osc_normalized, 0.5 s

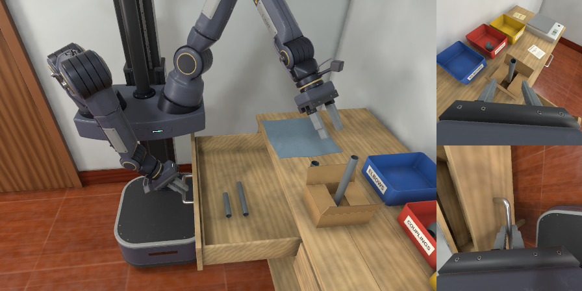R 295 137 678, -1 65 -76, 1 -76 -65, 12. L 423 553 1000, 59 36 -72, 52 -85 0, 55. Camera 991 191 1427, -78 8 -62, 10 99 0

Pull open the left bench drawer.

[0.000, -0.120, 0.000, 0.000, 0.000, 0.000, 1.00, 0.123, 0.020, -0.028, -0.041, 0.074, -0.033, 0.01]
